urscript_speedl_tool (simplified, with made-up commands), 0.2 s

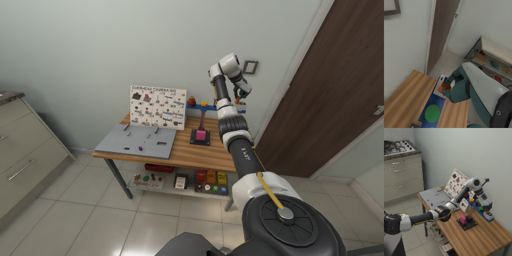R 284 318 679, 2 96 28, 100 0 -8, 1, tips 16 35 124, 16 57 125, 7 45 62, -10 43 56, -22 41 51. Base. Head -41 36. Camera 645, 3 64 77, 100 -5 0

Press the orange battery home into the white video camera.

speedl(in_tool([-0.005, 0.001, 0.022, 0.00, 0.00, 0.00]), a=5)
rq_move(254)
set_thumb([0.000, 0.000, 0.000])
set_index([0.000, 0.000, 0.000])
set_middle([0.000, 0.000, 0.000])
set_ring([0.000, 0.000, 0.000])
set_little([0.000, 0.000, 0.000])
set_base([0.000, 0.000, 0.00])
set_head([0.00, 0.00])
